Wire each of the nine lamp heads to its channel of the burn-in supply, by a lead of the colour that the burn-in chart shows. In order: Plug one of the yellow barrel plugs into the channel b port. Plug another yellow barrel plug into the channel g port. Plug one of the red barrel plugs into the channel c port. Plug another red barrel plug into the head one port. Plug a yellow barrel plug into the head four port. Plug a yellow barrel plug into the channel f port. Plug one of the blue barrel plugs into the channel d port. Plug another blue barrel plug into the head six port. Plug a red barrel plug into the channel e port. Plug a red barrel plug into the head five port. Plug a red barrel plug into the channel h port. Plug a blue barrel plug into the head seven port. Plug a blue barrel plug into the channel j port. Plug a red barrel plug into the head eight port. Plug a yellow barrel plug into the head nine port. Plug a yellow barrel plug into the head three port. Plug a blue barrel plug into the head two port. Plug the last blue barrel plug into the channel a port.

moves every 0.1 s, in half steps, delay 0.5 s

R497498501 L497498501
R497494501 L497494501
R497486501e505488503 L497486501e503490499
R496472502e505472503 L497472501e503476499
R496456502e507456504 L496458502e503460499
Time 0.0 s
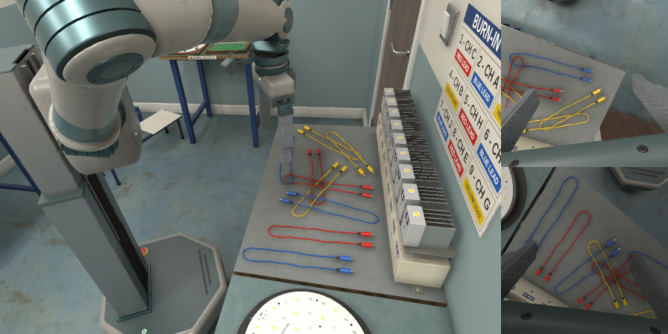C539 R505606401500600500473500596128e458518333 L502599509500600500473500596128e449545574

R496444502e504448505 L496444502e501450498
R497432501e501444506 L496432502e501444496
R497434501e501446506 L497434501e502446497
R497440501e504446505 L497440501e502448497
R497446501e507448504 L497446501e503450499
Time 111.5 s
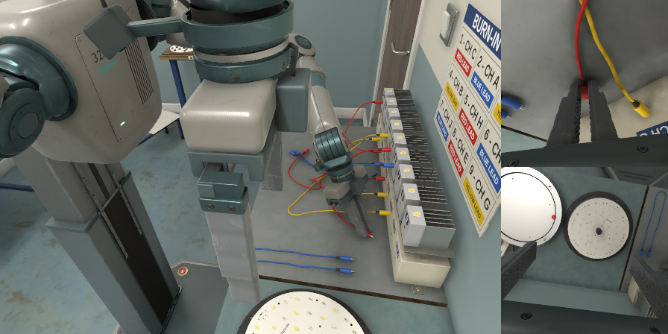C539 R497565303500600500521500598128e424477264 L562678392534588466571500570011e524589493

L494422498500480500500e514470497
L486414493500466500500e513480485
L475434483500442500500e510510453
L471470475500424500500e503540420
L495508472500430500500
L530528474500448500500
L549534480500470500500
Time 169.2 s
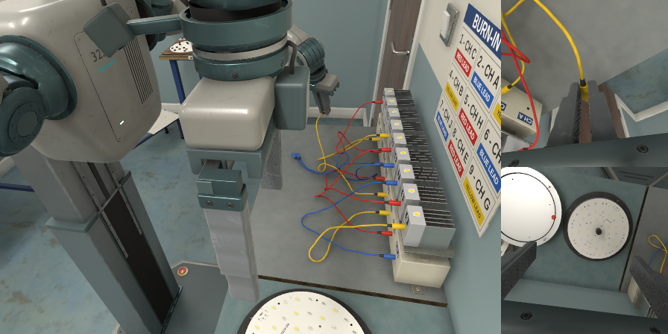C539 R497565303500600500521500598128e424476264 L555647504529591529429500570011e488563552

L578490449498566499500
L569500469499548497500
L556504482499534497500
L533502491499520497500
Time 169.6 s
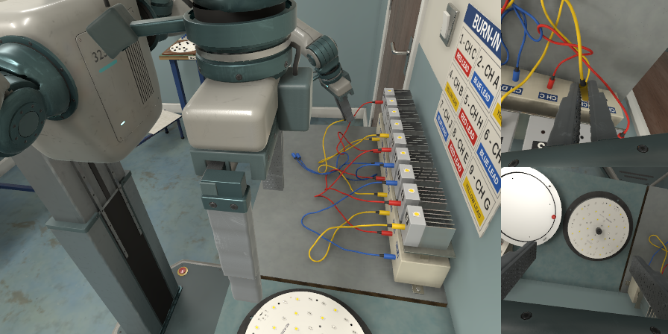C539 R498565303500600500521500598128e424476264 L571643483540591509478500598011e496564546

hold
hold
hold
hold
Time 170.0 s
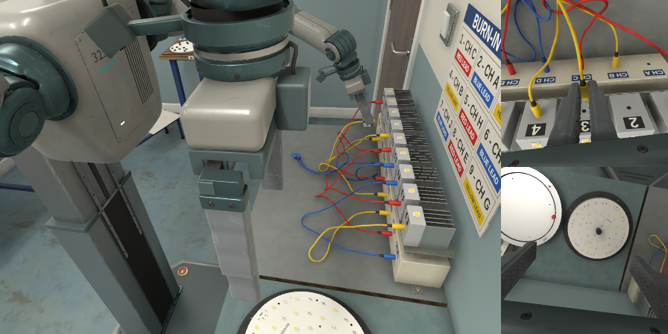C539 R497565303500600500521500598128e424477264 L584642475541591493516500599011e501563542

hold
L502502497500502500500
L507502493502504501500
L512502493
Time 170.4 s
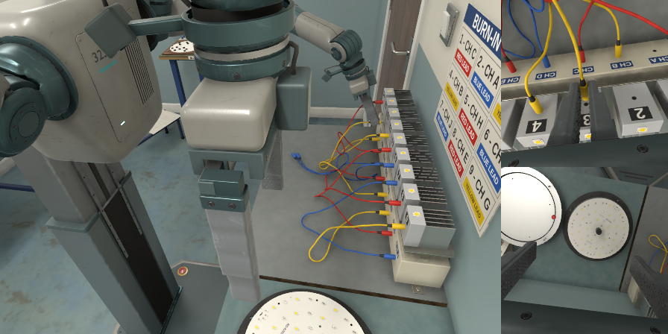C539 R497565303500600500521500598128e424477264 L588642474541591490522501598011e503563541

L513498495
L513498495
L514496497
L515496496
L518496495
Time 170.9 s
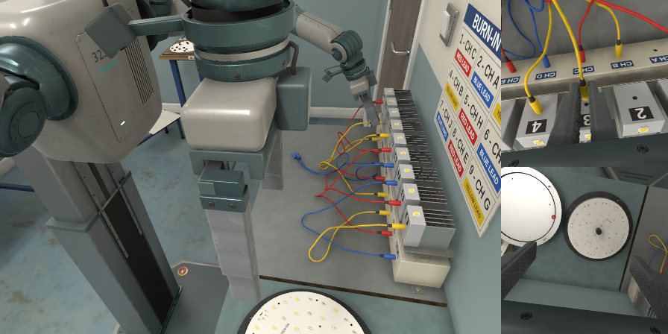C539 R497565303500600500521500598128e424477264 L588643473541591490523500597011e503564540

L521496495
L522496496
hold
L514496497
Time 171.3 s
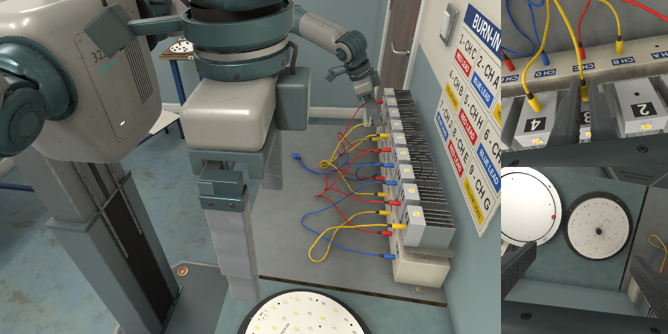C539 R497565303500600500521500598128e424477264 L590643473540591490523500597011e505564539

L503498499
L494498501
hold
L494498501
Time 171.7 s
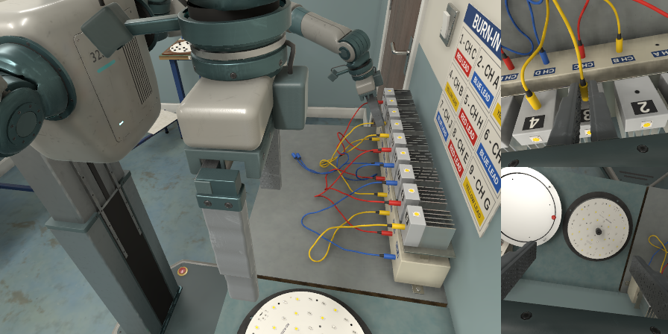C539 R497565303500600500521500598128e424477264 L592643472539592490524500597011e506564537

hold
hold
hold
L496498499500500500511
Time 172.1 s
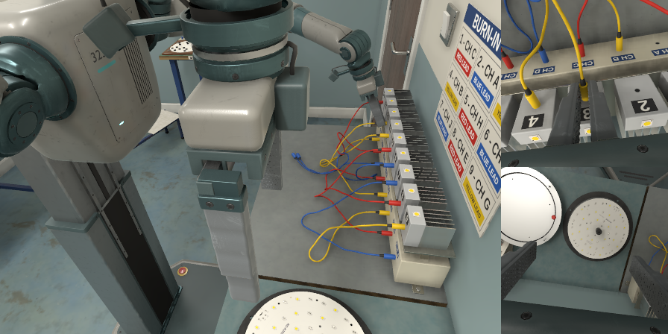C539 R497565303500600500521500598128e424477264 L592643472540591491524500597011e506564537

Le505494496
hold
hold
L496494502
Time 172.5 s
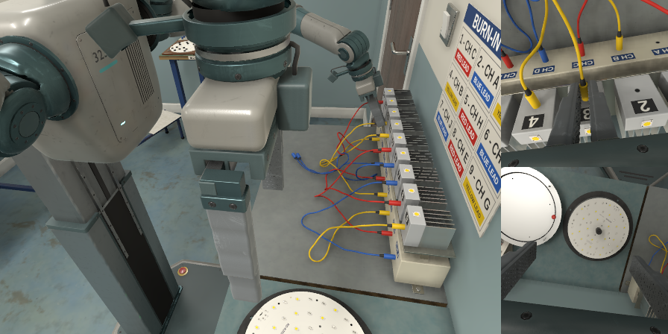C539 R498565303500600500521500598128e424477264 L592643472541591490524500597011e505564538

L486480503
L471464507500496500500
L449462511500482500500
L431474516500462500503
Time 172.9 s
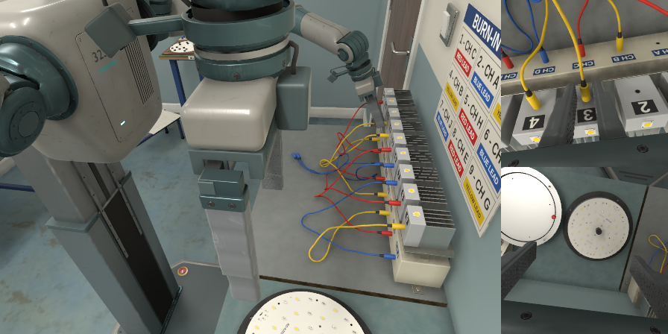C539 R497565303500600500521500598128e424476264 L591643472541591490523500597022e505563538

L409502523500438500500e479522513
L394526528500416500500e485538504
L382542532500400500500e493550493
L376548534500392500500
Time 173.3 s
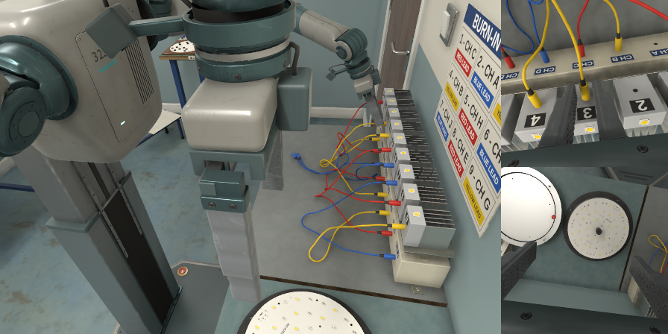C539 R498565303500600500521500598128e424476264 L590641473541591490523500597022e504562540

L370550535500388500500
L366552535500386500500e511546473
L366552535502386501500e511544473
L366552535502386501500
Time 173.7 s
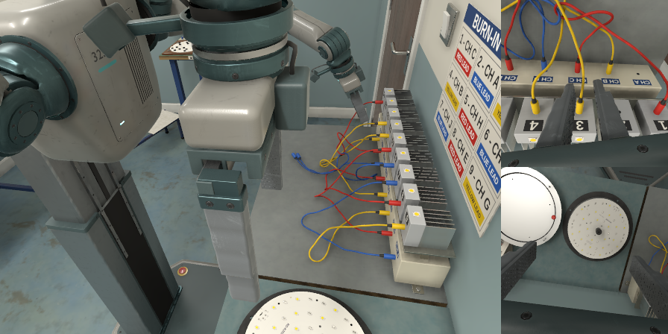C539 R497565303500600500521500598128e424477264 L576640476542591503492500600025e500564543

L366552535502386501500
L369550533502388501500
L397544524502408501500
L431536516502434501500
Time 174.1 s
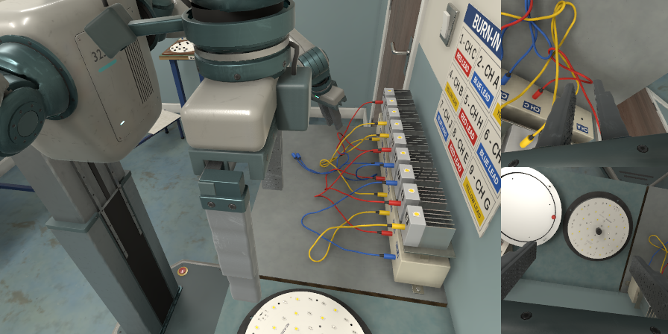C539 R497565303500600500521500598128e424476264 L555648482532591527434501575025e499572541

L460528509502454501500e485530497
L472526505501464503500e477544494
L476526503499466502500e458572491
L481530504500466500500e444594484
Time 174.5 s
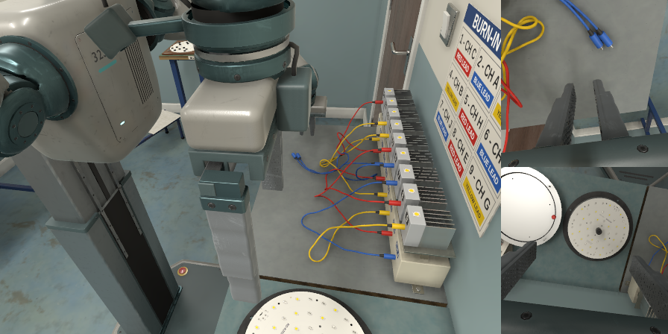C539 R497565303500600500521500598128e424476264 L532657488508591541401501517025e498580539

L486536503500466500500e442602475
L491530503501474498500e456576475
Le477544484
L497504501501496498500
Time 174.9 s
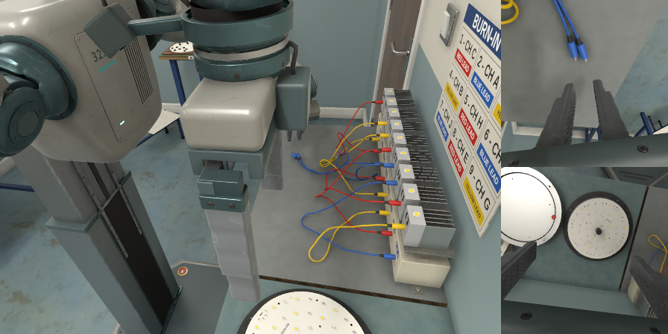C539 R497565303500600500521500598128e424476264 L523663490493591542401500483025e494586539

hold
hold
L500514507498508499500
L503530514498514499500
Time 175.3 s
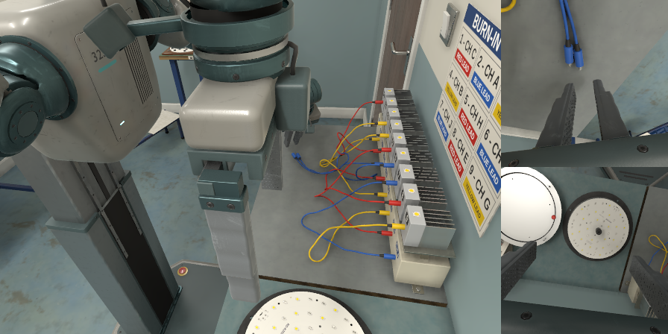C539 R497565303500600500521500598128e424477264 L520669491484591539407499464025e485601536

L502542516498514499500
L502542508498510499500
L502534501
L501524496
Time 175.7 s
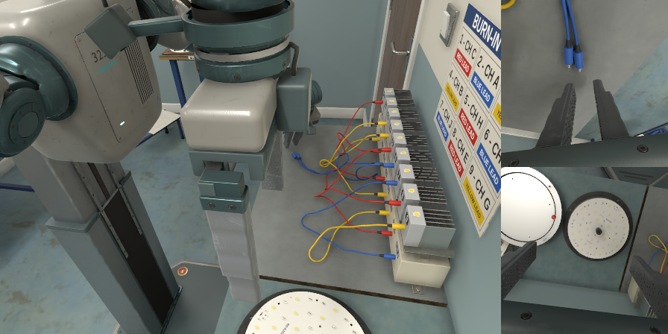C539 R497565303500600500521500598128e424477264 L520669491484591539407500462025e484603535

L503512485
L505504475
L508500467
L509500465
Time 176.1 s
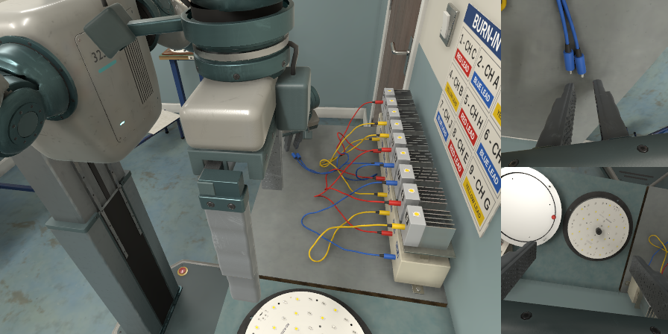C539 R497565303500600500521500598128e424477264 L521675493487591539405500469025e482604536

L510500468
L507498471
L505498482
hold
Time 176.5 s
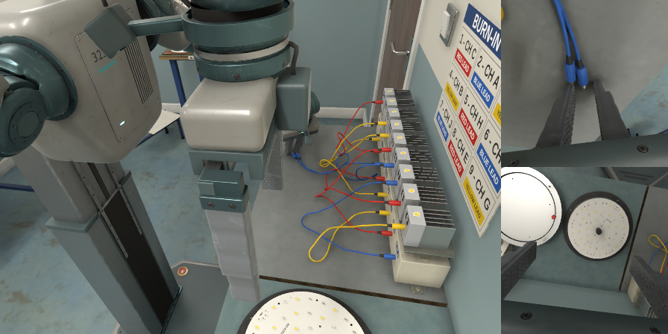C539 R497565303500600500521500598128e424477264 L522679491488591539405500470025e483606534

hold
hold
hold
hold
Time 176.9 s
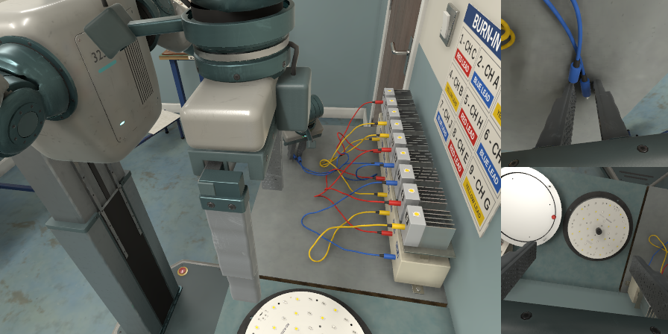C539 R497565303500600500521500598128e424477264 L523679485488591539405500470025e485609530

L498498499500500500475
hold
hold
hold
